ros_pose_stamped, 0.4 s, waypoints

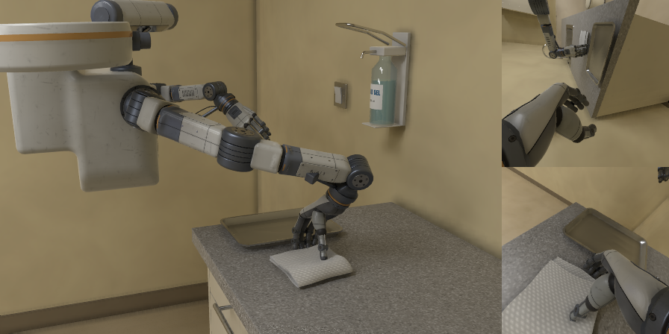R 379 -389 25, -27 -17 -95, -17 98 -13, 82, tips 11 -12 123, 21 86 125, 4 83 125, -12 80 123, -28 84 110. L 436 99 170, 66 -10 -74, 14 99 0, 41, tips 15 -19 124, 21 -75 125, 4 -75 126, -12 -75 122, -27 -77 109. Camera -112 -1451 532, 31 92 -26, 95 -32 -1
right_pose: {position: {x: 0.3793, y: -0.3895, z: 0.0246}, orientation: {x: 0.074, y: -0.984, z: 0.076, w: 0.142}}
right_gripper: {position: 0.0818}
right_thumb: {thumb_x: 0.0110, thumb_y: -0.0122, thumb_z: 0.1226}
right_index: {index_x: 0.0208, index_y: 0.0862, index_z: 0.1251}
right_middle: {middle_x: 0.0042, middle_y: 0.0829, middle_z: 0.1252}
right_ring: {ring_x: -0.0125, ring_y: 0.0804, ring_z: 0.1228}
right_little: {little_x: -0.0279, little_y: 0.0836, little_z: 0.1095}
left_pose: {position: {x: 0.4365, y: 0.0992, z: 0.1695}, orientation: {x: 0.067, y: 0.931, z: -0.027, w: 0.359}}
left_gripper: {position: 0.0406}
left_thumb: {thumb_x: 0.0149, thumb_y: -0.0190, thumb_z: 0.1243}
left_index: {index_x: 0.0207, index_y: -0.0745, index_z: 0.1253}
left_middle: {middle_x: 0.0041, middle_y: -0.0747, middle_z: 0.1256}
left_ring: {ring_x: -0.0125, ring_y: -0.0749, ring_z: 0.1217}
left_little: {little_x: -0.0274, little_y: -0.0766, little_z: 0.1094}

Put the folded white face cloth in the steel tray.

right_pose: {position: {x: 0.3787, y: -0.3906, z: 0.0221}, orientation: {x: 0.076, y: -0.984, z: 0.063, w: 0.145}}
right_gripper: {position: 0.0816}
right_thumb: {thumb_x: 0.0106, thumb_y: -0.0115, thumb_z: 0.1231}
right_index: {index_x: 0.0207, index_y: 0.0864, index_z: 0.1251}
right_middle: {middle_x: 0.0041, middle_y: 0.0831, middle_z: 0.1252}
right_ring: {ring_x: -0.0139, ring_y: 0.0836, ring_z: 0.1197}
right_little: {little_x: -0.0279, little_y: 0.0838, little_z: 0.1095}
left_pose: {position: {x: 0.4369, y: 0.0989, z: 0.1696}, orientation: {x: 0.067, y: 0.931, z: -0.026, w: 0.359}}
left_gripper: {position: 0.0405}
left_thumb: {thumb_x: 0.0145, thumb_y: -0.0182, thumb_z: 0.1244}
left_index: {index_x: 0.0208, index_y: -0.0752, index_z: 0.1253}
left_little: {little_x: -0.0274, little_y: -0.0767, little_z: 0.1094}
